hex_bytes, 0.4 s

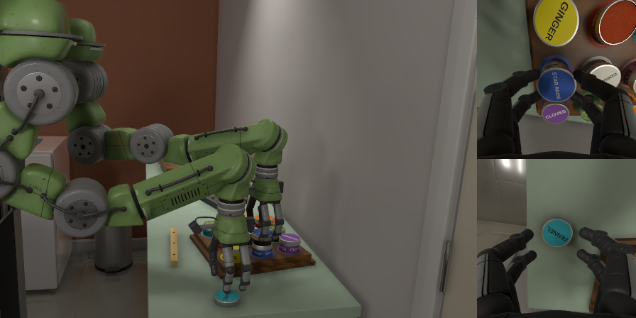R -3 457 891, 0 100 0, -36 0 93, 64, tips 18 -40 146, 18 40 147, -18 40 147, -18 -40 146. L 84 425 1090, 0 100 0, -38 0 93, 44, tips 19 30 147, 18 -30 146, -18 -30 146, -18 30 146. Base. Camera 515, 1 21 98, 100 -4 0

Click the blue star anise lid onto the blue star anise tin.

8008008008008008007E98008008008008008008008008008008008008007E28CE800800800C56800800800800800800800800800800800800800800800
